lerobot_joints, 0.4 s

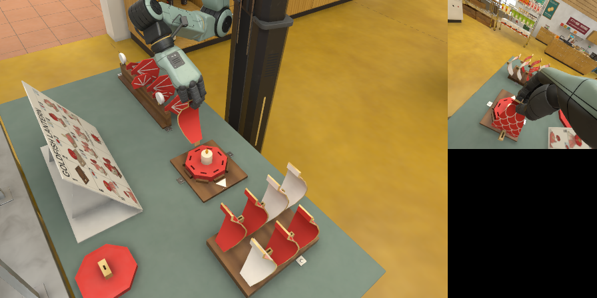R joints -34 -12 130 43 -107 -50, 216 265 1005, -18 0 -98, -25 97 5, 0, tips 19 47 149, 30 66 150, 8 66 150, -13 51 67. Torso joints 787. Base. Camera 440 966 1584, -29 -62 -73, -93 37 6
{"j1.pos": -33.7, "j2.pos": -11.8, "j3.pos": 129.8, "j4.pos": 42.5, "j5.pos": -106.7, "j6.pos": -50.5, "grip.pos": 0, "thumb_x.pos": 19.3, "thumb_y.pos": 46.7, "thumb_z.pos": 148.6, "index_x.pos": 30.2, "index_y.pos": 65.8, "index_z.pos": 149.6, "middle_x.pos": 8.0, "middle_y.pos": 66.3, "middle_z.pos": 149.8, "ring_x.pos": -13.4, "ring_y.pos": 51.3, "ring_z.pos": 66.9, "t1.pos": 787.0, "forward.pos": 0.0, "left.pos": 0.0, "turn_left.pos": 0.0}

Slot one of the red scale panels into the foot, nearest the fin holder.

{"j1.pos": -34.3, "j2.pos": -11.5, "j3.pos": 129.3, "j4.pos": 41.8, "j5.pos": -106.3, "j6.pos": -50.5, "grip.pos": 0, "thumb_x.pos": 20.6, "thumb_y.pos": 58.4, "thumb_z.pos": 144.7, "index_x.pos": 28.8, "index_y.pos": 59.1, "index_z.pos": 147.0, "middle_x.pos": 7.3, "middle_y.pos": 60.4, "middle_z.pos": 147.0, "ring_x.pos": -13.4, "ring_y.pos": 50.5, "ring_z.pos": 67.5, "t1.pos": 787.0, "forward.pos": 0.0, "left.pos": 0.0, "turn_left.pos": 0.0}
